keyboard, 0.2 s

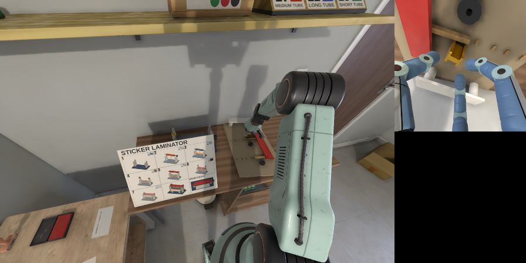R 341 639 610, 6 94 35, -99 0 17, 35, tips 0 -42 147, 15 9 147, -15 9 147. Base. Camera 715, 0 72 69, 100 0 0

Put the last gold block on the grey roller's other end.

> a1 f2 w1 x1
